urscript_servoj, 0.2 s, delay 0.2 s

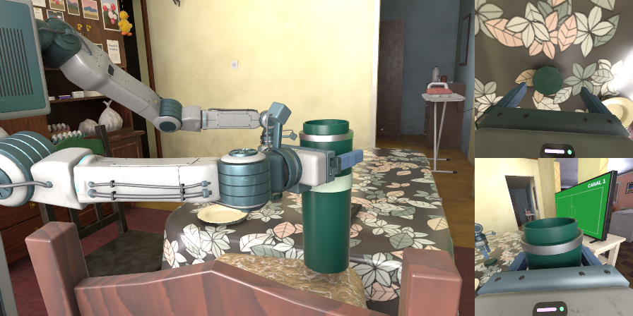R joints 50 -17 39 79 -52 91, 827 151 315, 43 90 -1, 90 -43 0, 85. L joints 24 50 50 47 -85 158, 510 741 89, 4 -3 -100, 14 -99 3, 110. Torso joints 832. Camera 927 -467 454, -41 89 -22, 91 41 -6
servoj([0.8739, -0.2899, 0.6853, 1.3777, -0.9064, 1.5805]) # right
rq_move(59) # right
servoj([0.4157, 0.8748, 0.8723, 0.8240, -1.4825, 2.7645]) # left
rq_move(1) # left
set_torso([0.832])

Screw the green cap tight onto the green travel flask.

servoj([0.8718, -0.2904, 0.6912, 1.3743, -0.9070, 1.5847]) # right
rq_move(82) # right
servoj([0.3984, 0.8782, 0.8652, 0.7965, -1.4776, 2.8240]) # left
rq_move(0) # left
